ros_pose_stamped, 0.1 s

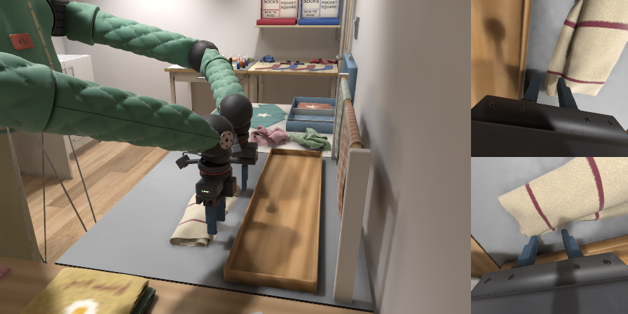R 742 -335 33, 0 0 -100, 18 98 0, 47. L 766 -143 33, 0 0 -100, -99 10 0, 32. Base. Camera 875 -1063 494, -11 92 -38, 99 12 -1
right_pose: {position: {x: 0.7417, y: -0.3350, z: 0.0333}, orientation: {x: 0.091, y: 0.996, z: 0.000, w: 0.001}}
right_gripper: {position: 0.0470}
left_pose: {position: {x: 0.7656, y: -0.1434, z: 0.0331}, orientation: {x: 0.670, y: -0.742, z: 0.002, w: 0.001}}
left_gripper: {position: 0.0320}
base: {forward: 0.0000, left: 0.0000, turn_left: 0.000}

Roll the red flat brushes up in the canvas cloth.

right_pose: {position: {x: 0.7379, y: -0.3375, z: 0.0265}, orientation: {x: 0.095, y: 0.995, z: 0.001, w: 0.000}}
left_pose: {position: {x: 0.7645, y: -0.1435, z: 0.0264}, orientation: {x: 0.670, y: -0.742, z: 0.002, w: 0.001}}
